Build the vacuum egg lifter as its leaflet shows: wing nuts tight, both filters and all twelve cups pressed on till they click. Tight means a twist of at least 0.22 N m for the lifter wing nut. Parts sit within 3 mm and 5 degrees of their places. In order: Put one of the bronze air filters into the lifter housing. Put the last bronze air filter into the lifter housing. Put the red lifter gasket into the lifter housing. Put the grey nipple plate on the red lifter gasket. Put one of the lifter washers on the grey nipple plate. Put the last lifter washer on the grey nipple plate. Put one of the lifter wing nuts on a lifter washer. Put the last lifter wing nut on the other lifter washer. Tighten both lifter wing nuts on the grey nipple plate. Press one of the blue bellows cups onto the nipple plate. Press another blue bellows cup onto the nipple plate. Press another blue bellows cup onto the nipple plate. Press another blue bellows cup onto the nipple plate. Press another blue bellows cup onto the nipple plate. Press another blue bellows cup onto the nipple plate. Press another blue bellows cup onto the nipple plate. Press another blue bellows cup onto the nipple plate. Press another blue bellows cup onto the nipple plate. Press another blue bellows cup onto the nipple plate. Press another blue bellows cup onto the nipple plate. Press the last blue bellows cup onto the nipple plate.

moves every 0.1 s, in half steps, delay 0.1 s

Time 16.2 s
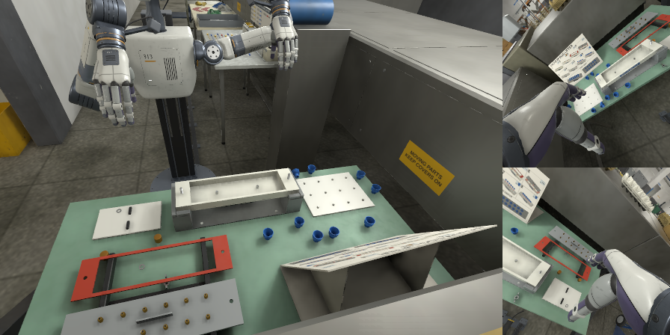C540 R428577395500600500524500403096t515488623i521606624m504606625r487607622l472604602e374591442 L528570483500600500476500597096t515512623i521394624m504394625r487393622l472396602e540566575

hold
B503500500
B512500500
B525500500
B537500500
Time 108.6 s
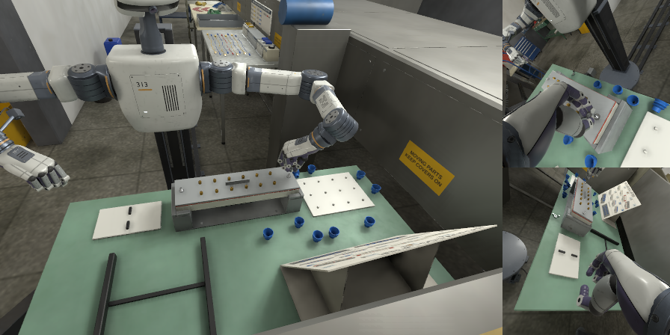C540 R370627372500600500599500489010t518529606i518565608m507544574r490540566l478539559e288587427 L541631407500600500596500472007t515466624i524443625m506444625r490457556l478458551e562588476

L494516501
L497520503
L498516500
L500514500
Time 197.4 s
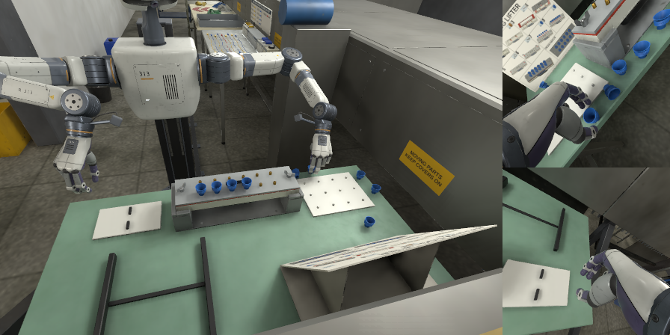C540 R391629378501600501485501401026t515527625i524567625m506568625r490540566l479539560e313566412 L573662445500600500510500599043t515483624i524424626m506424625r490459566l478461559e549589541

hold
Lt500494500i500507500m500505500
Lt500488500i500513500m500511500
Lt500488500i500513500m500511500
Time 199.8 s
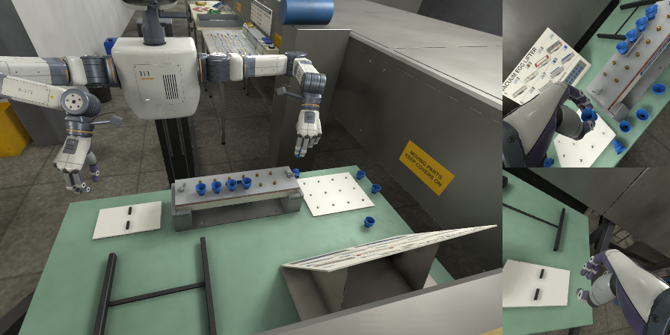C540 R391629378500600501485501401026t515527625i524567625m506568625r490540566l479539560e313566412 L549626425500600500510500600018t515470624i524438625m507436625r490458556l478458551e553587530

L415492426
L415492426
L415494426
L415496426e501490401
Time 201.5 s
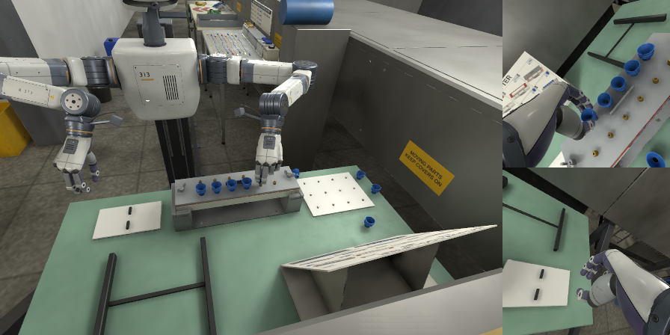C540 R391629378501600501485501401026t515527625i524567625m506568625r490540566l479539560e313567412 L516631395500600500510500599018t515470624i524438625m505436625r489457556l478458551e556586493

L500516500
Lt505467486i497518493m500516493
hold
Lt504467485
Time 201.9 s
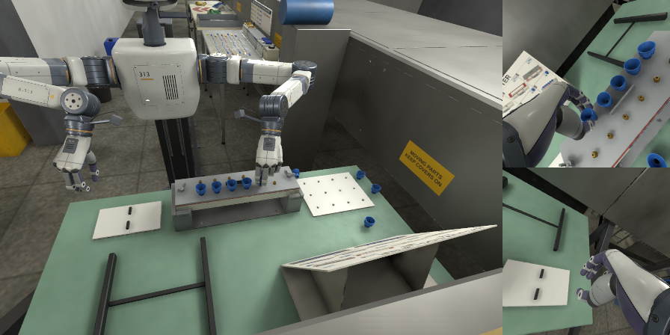C540 R391629379501600501485501401026t515527625i524567625m506568625r490540566l479539560e313567412 L516633395500600499510501599017t515469624i524438625m505436624r489457556l478458551e556586493

hold
hold
L500500500
L500490500
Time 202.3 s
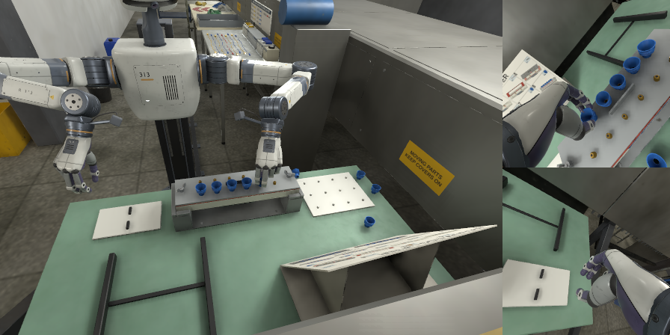C540 R391629378501600501485501401026t515527625i524567625m506568625r490540566l479539560e313567412 L516634395500600500510500599019t515471624i524438625m504436625r489457556l478458551e556587493

L500484502t504467486i497517493m501516492
L499484502
L499490502
hold
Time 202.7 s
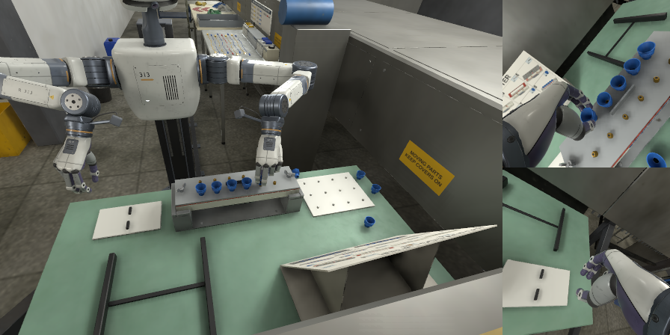C540 R391629378501600501485501401026t515527625i524567625m506568625r490540566l479539560e313567412 L516632395500600500510500599020t515471624i524437625m505435625r489457556l478458551e556586493

Lt504465485i497519493m500518492
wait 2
L501506498
L501512498
L502518500
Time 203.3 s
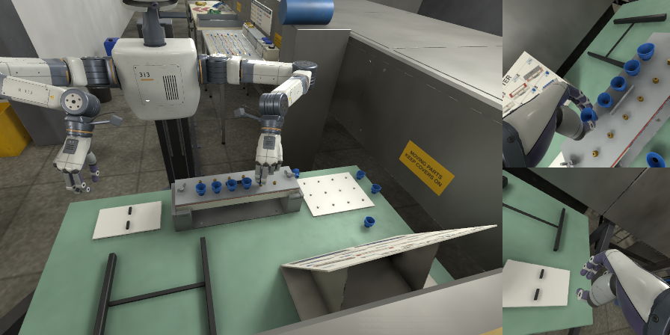C540 R391629378501600501485501401026t515527625i524567625m506568625r490540566l479539560e313567412 L516632395500600500510500599021t515471624i523437626m506434625r489457556l478458551e556586493

L500516500
L500512500
hold
hold
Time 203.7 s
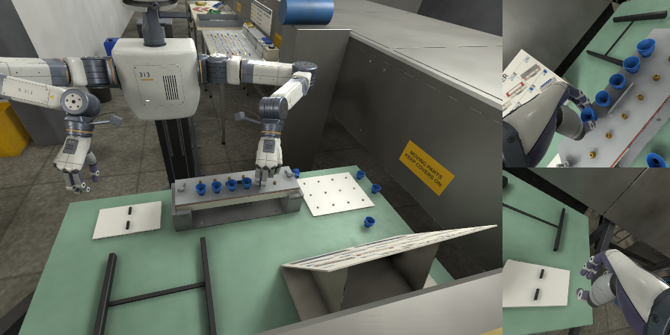C540 R391629378501600501485501401026t515527625i524567625m506568625r490540566l479539560e313567412 L516634395500600500510500599021t515472624i523437625m506434625r489457556l478458551e556587493

hold
L502510500t503462483i497521492m500520491
L502516500t503461482m499520490
L500524500m499520490
L500528502
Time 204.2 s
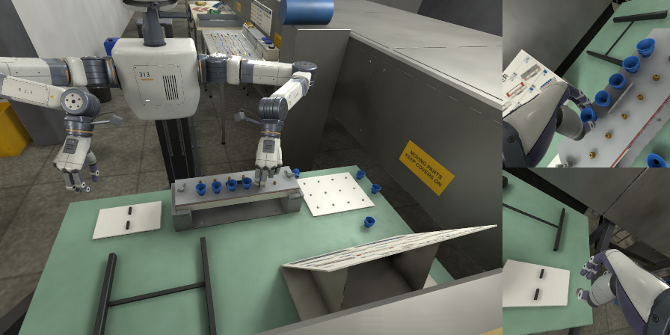C540 R391629378501600501485501401026t515527625i524567625m506568625r490540566l479539560e313567412 L516635395500600499510501599021t515472624i524437625m506435625r489457556l478458551e556587493

L502528501t505461482
Lt506460481i497521492m500519492
hold
hold
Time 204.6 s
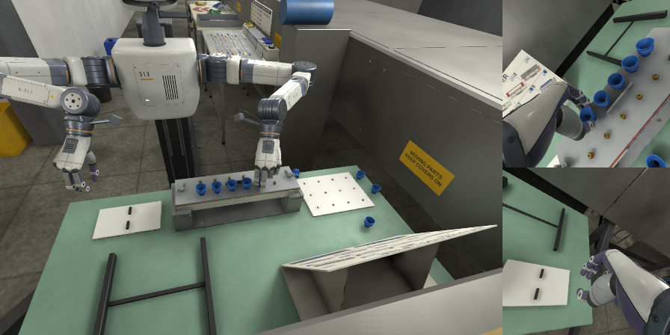C540 R391629379501600501485501401026t515527625i524567625m506568625r490540566l479539560e313567412 L515635395500600498510502599020t515472624i525439625m505435624r489457556l478458551e556587493

L502510500t502479493i497510497m500510497
L502500500t499500500i499499500m500501500
L502498500t500502500i499497500m500498500
Lt500503500i500496500m500496500
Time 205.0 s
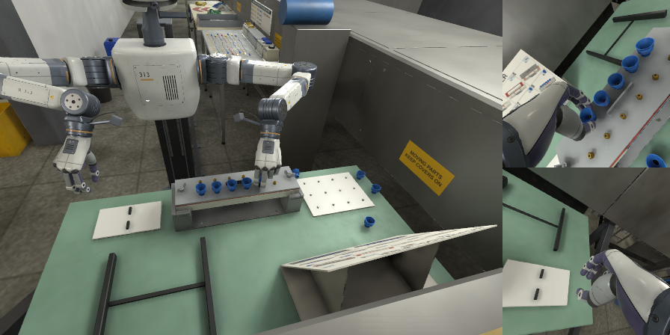C540 R391629378501600501485501401026t515527625i524567625m506568625r490540566l479539560e313567412 L515635395500600500510500599023t515474624i524438626m505434624r489457556l478458551e556587493

Lt500508499i500489499m500491500r500501502l500501501
Lt500508500i499489500m501490501r501503503l501502505
Lt500504500i499493500m501496501r500502506l500501503
Li500499500r500501504l501502505
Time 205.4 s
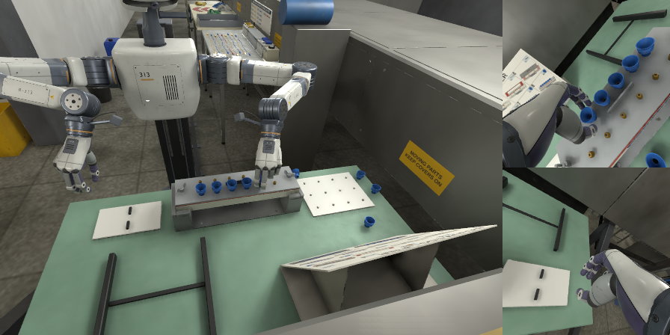C540 R391629378501600501485501401026t515527625i524567625m506568625r490540566l479539560e313567412 L516635395500600500510500599041t515481624i524426625m505425625r490460558l478459554e556587493

L500492498t500501500i500499500m501500500r500500503l500500503
L500478500r500500502
L510460498500498500500i500498500r500500502l500500502
L528442495500492500500r500500502
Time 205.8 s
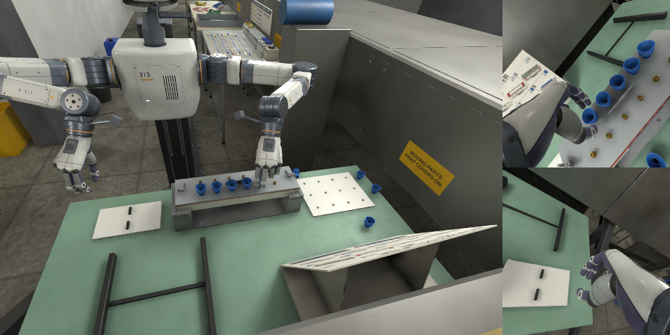C540 R391629378501600501485501401026t515527625i524567625m506568625r490540566l479539560e313567412 L516632395500600500510500600042t515482624i524425625m507425625r490460563l478460557e556587493

L555446491500482500500r500500502
L585472486500472500500r500500502l501500501e500486510
L607500483500466500500
L615510481500464500500
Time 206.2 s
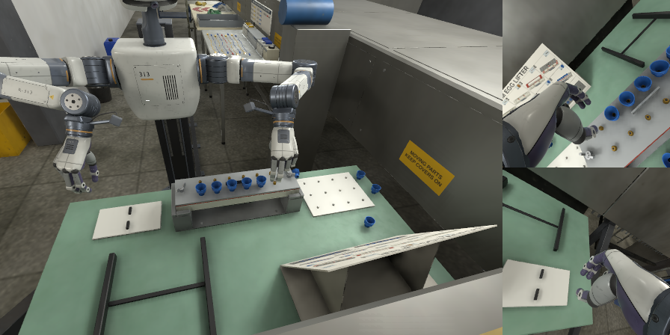C540 R391629378501600501485501401026t515527625i524567625m506568625r490540566l479539560e313567412 L528624393500600500496500600043t515482624i524424625m507424625r490460565l478460559e556585494

L617514481500462500500l500501501
L613512481500464498500
L615512481500464498500
L615512481500464498500
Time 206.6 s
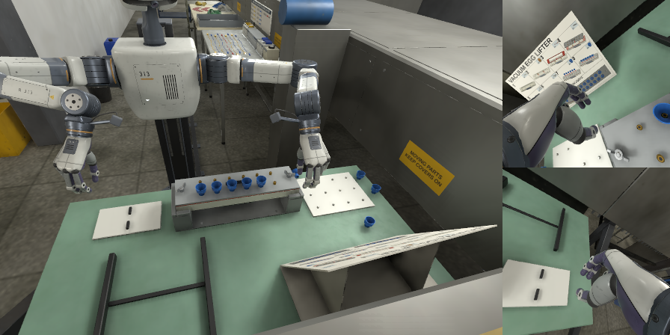C540 R391629378501600501485501401026t515527625i524567625m506568625r490540566l479539560e313566412 L551627389500600500472500596043t515482624i524424625m507424625r490460566l478461560e556585495

L615514481500462500500
L612512480500462498500e494496466
L613512481500464498500e494494465
L615510481500464498500
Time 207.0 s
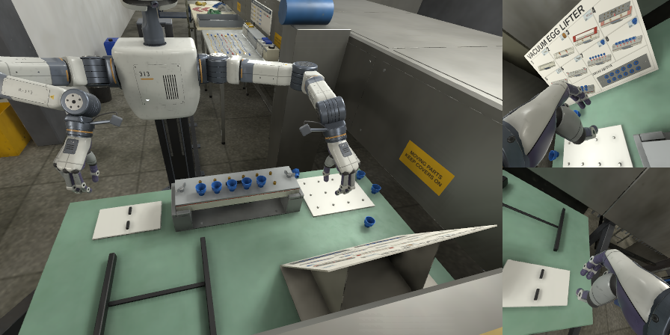C540 R391629378500600501485501401026t515527625i524567625m506568625r490540566l479539560e313566412 L574629386499600500448499586043t515482624i524424625m507424625r490460566l478461560e556586491

L615514481500464498500
L612518480500464498500
L604532479500466498500
L594554482500468498500
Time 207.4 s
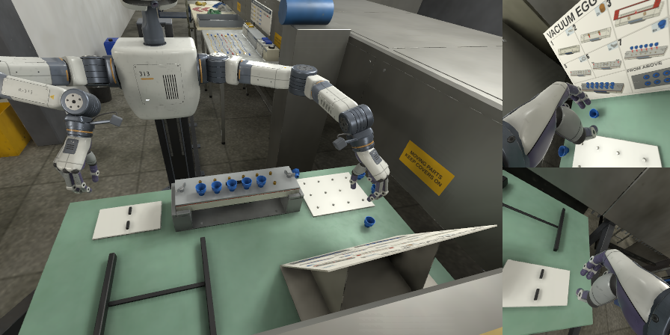C540 R391629378500600501485501401026t515527625i524567625m506568625r490540566l479539560e313566412 L593632383499600500431499573043t515482624i524424625m507424625r490460566l478461560e553586480

L573576487500476498500
L547590491500484498500
L523584494
L507562496
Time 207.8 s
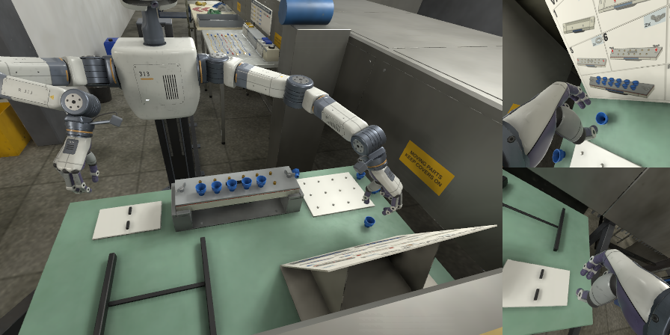C540 R391629378500600501485501401026t515527625i524567625m506568625r490540566l479539560e313566412 L609647380499600500419499559043t515482624i524424625m507424625r490460566l478461560e548591467

L500536498
hold
L500504500
hold
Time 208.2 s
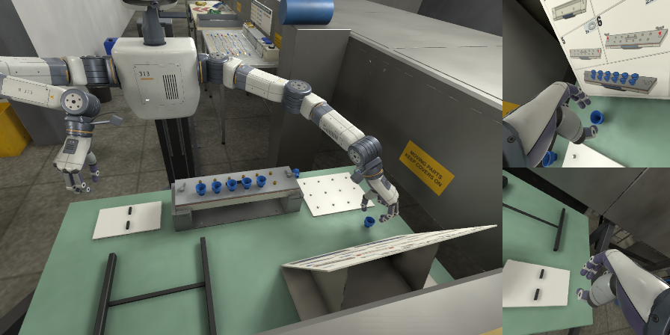C540 R391629378501600501485501401026t515527625i524567625m506568625r490540566l479539560e313566412 L609653380500600500419500559043t515482624i524424625m507424625r490460566l478461560e547596465

hold
L500510500
L500520500
L500532498
L500536498
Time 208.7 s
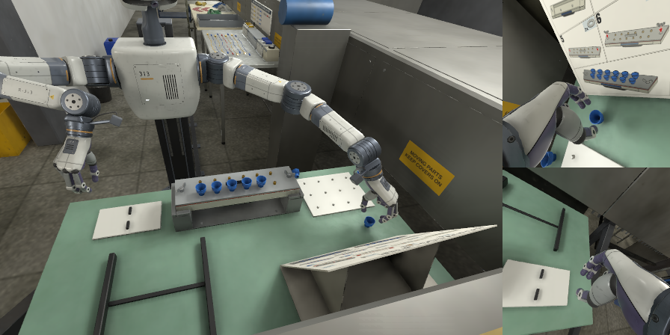C540 R391629378501600501485501401026t515527625i524567625m506568625r490540566l479539560e313566412 L609655380500600500419500559043t515482624i524424625m507424625r490460566l478461560e547596465

L498534499
L498526500
L500514500
hold
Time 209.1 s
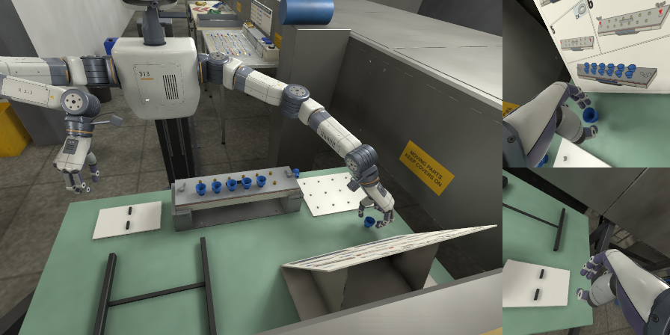C540 R391629378501600501485501401026t515527625i524567625m506568625r490540566l479539560e313566412 L609661380500600500419500559043t515482624i524424625m507424625r490460566l478461560e545599463

hold
Lt500494500i500506500m500506500
Lt500488500i500512500m500512500
Li500512500m500512500
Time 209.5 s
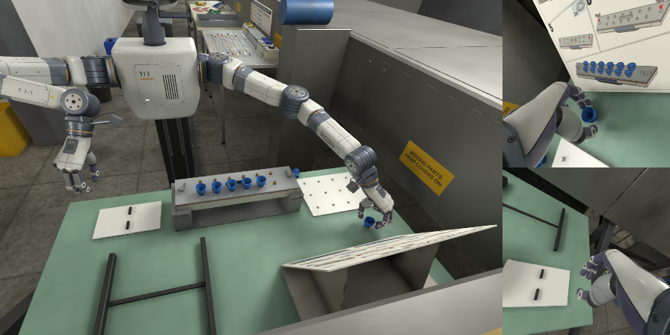C540 R391629378501600501485501401026t515527625i524567625m506568625r490540566l479539560e313566412 L609662380500600500419500559037t515479624i524427625m507428625r490460566l478461560e545600463

Lt500490500i500510500m500505500
Lt501496499i499502499m499502499
Lt502483494i498507497m499507496r500499498l501499498
Lt504471489i498513495m499513494r500500497
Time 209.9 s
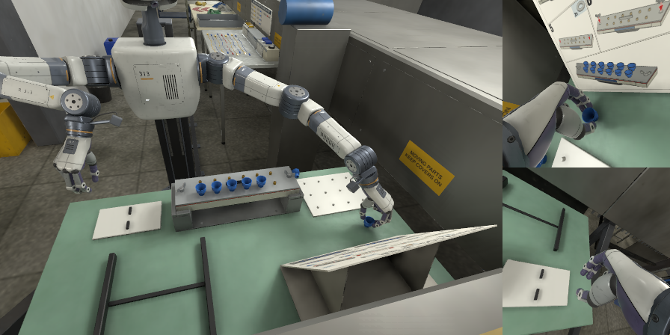C540 R391629378501600501485501401026t515527625i524567625m506568625r490540566l479539560e313566412 L609662380500600500419500559025t515474625i524434626m507434626r490460566l478461560e545600463

Lt504469488i498516495m499514494r500500497l501500497
L500498500t503470488i498517494m500515494r500500497l501500497e501492498
L500488500i497518494m500515494r500500497
L498470500r500500497l500500498
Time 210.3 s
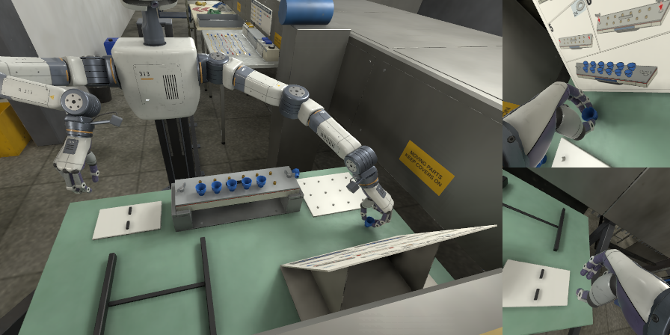C540 R391629378501600501485501401026t515527625i524567625m506568625r490540566l479539560e313566412 L609662380500600500419500559019t516469623i524435625m506436624r490460562l479461557e545599463

L491444504r500500497l500500498
L481422505500502500500
L459412510500504500500t502472488r500499497l500499498
L439414512500508500500
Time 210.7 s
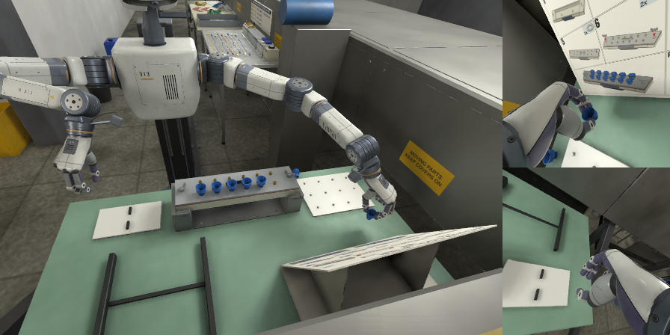C540 R392629378501600501485501401026t515527625i524567625m506568625r490540566l479539560e313566412 L608653380500600500419500559018t516470623i523436625m506437624r490460559l479460554e548594467

L418430519500510500500
L404448521500512502500r500499499l500499498e524474566
L394466523500514502500e516480560
L391476524500514502500e512484553
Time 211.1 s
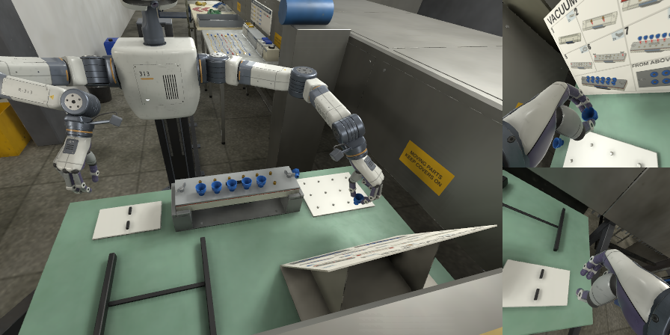C540 R391629378501600501485501401026t515527625i524567625m506568625r490540566l479539560e313566412 L590638384501600499424501565018t516469623i523436625m506437624r490459557l478459552e554588481

L389482526502514501500t501472489r499498499
L389480524502514501500
L389480524502514501500
L389482524500514502500
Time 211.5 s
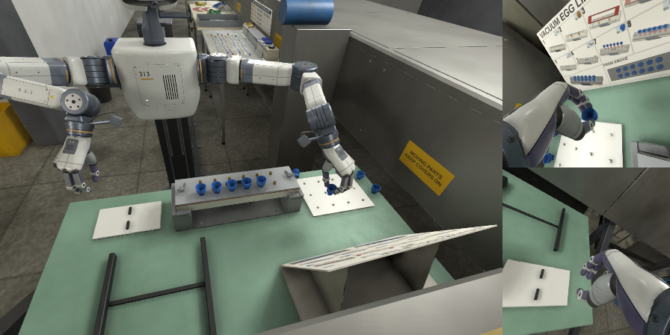C540 R391629378501600501485501401026t515527625i524567625m506568625r490540566l479539560e313567412 L569633389501600500430501572018t515470623i523436625m506437624r490457556l478459551e556586490

L389482524500514502500
L389482524500514502500
L388482522502514501500
L390482522502514501500e498486492
